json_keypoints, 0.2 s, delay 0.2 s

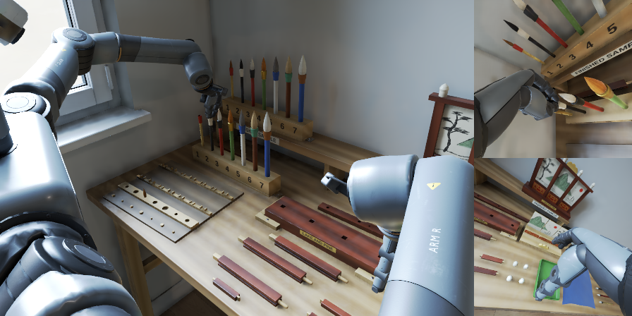R 534 -283 263, 0 0 -100, 100 0 0, 96, tips 17 -13 122, 29 106 123, 6 107 125, -18 107 121. L 617 574 196, -12 22 -97, -78 -63 -5, 0, tips 16 -42 122, 24 -58 124, 6 -50 121, -14 -43 56. Base. Camera 113 -542 711, 41 77 -49, 87 -49 -5
{"right": {"points": [534.0, -283.3, 383.0, 476.4, -282.8, 262.8, 592.4, -282.8, 263.2], "thumb": [16.8, -12.7, 121.9], "index": [29.1, 106.0, 123.5], "middle": [5.6, 107.0, 124.6], "ring": [-18.0, 106.8, 121.1]}, "left": {"points": [631.6, 547.3, 312.5, 609.3, 567.5, 195.9, 624.9, 580.0, 196.8], "thumb": [15.8, -41.9, 122.1], "index": [24.5, -58.1, 124.3], "middle": [5.6, -49.8, 121.3], "ring": [-13.6, -42.9, 56.2]}, "base": [0.0, 0.0, 0.000]}

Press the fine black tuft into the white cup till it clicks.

{"right": {"points": [538.2, -279.5, 382.4, 480.2, -279.5, 262.5, 596.2, -279.5, 262.4]}, "left": {"points": [633.2, 550.6, 306.8, 607.8, 570.1, 190.8, 623.3, 582.7, 191.2], "thumb": [15.9, -40.6, 122.2], "index": [24.5, -59.4, 124.3], "middle": [5.6, -51.0, 121.4], "ring": [-13.6, -42.9, 56.1]}}
